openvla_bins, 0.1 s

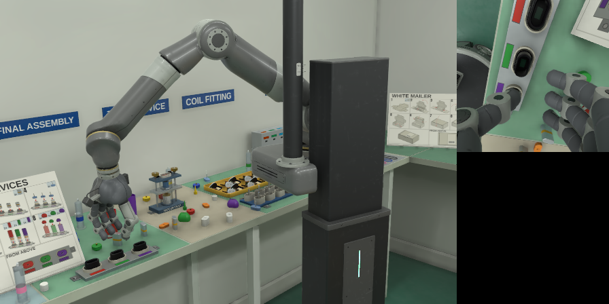R -316 223 1389, 5 92 39, -85 -17 49, 31, tips 0 -28 176, 30 26 178, 0 26 178, -30 26 178. Base. Camera 1434, -3 -97 -24

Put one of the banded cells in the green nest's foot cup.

136 124 140 128 115 125 52 128 128 128 128 128 128 128 128 128 128 128 128 128 128 128
